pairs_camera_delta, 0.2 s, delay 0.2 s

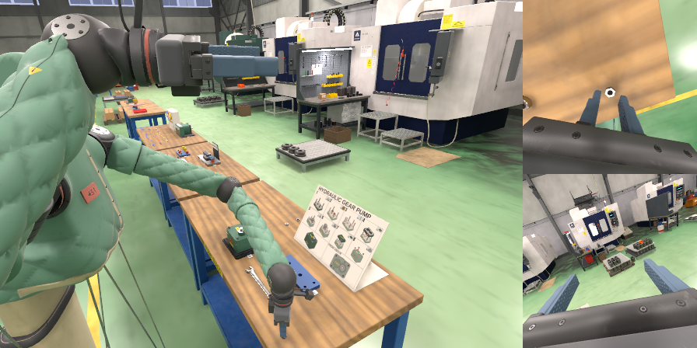R -4 -151 386, 98 -5 18, 18 47 -86, 110. L 73 506 964, 5 92 38, -14 39 -91, 30. Base. Camera 881, -5 -92 -38

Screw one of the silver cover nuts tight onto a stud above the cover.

R: position x=+0 y=+0 z=+0 | L: position x=+0 y=+15 z=+6 | base forward=+0 left=+0 turn_left=+0.0
